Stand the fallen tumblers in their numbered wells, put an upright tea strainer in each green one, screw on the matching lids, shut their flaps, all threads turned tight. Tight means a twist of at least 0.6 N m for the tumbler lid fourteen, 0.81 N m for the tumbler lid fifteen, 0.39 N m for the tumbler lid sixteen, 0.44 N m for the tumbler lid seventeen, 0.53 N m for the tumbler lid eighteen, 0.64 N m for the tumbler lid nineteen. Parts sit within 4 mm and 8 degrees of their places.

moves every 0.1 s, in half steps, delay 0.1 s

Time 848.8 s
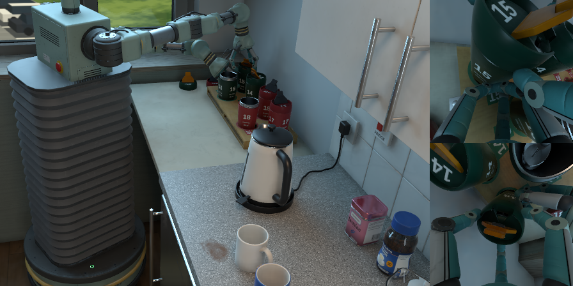C531 R549708769523597499438516577076t500454646i541522646m461522646e485654721 L540729765578558475533429438007t500490638i496481645m494503648e425689774

Lt500505505i497523495m516504491
R499514490 Lt500504505i496523495m517504491
R499514490498510502500 Lt500503505i495524494m518505490
Re495510506 Lt500503504i494525493m519505489
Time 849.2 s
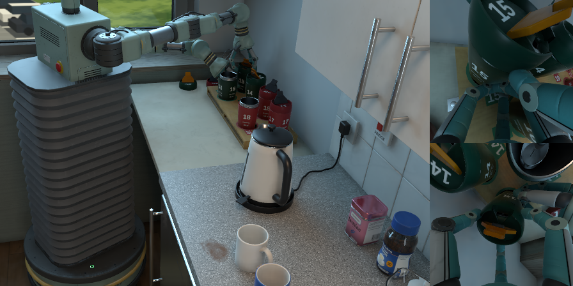C531 R549709769523597498440516578076t500454646i540522646m460521646e485654721 L541729764578557475533429438007t500490637i495481645m495502648e425689774

R499514490e493510507 Lt500502504i493526492m520506488
Re493510509 Lt500501503i492526490m521507487
Re491510509 Lt500501502i491527489m522507486
Re491510509 Lt500500502i490528488m523508485
Re491510509 Li489529487m524509484
Re491510509 Lt500499501i488529486m525509483
Re491510509 Lt500498500i487530485m525510482
Re491510509 Li486530484m526510481
R499512490t500517497i480491496m518487496 L511490495t500500501i486526485m523509483
R497508492t500499500i500500501m500500501e504504496 L502488498t500508505i495520493m511503492
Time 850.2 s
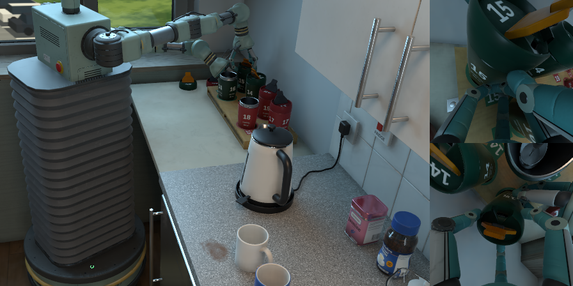C531 R549709769523597498441516579076t500453646i540523646m460522646e486654721 L541728764578557475533428438008t500489637i494481645m496503647e425689774

R495504493t500498500i501501500m499500500e507500493 L486482502t500506507i502521498m511501495
R493500495t500497500i502501500m499501500 L465476510t500496501i490528488m524508484
R491498493t500498500i503502500m498501500 L448476516t500512508i508516502m503494499
Rt500493500i506504500m494504500 L439484521t500512506e449528559
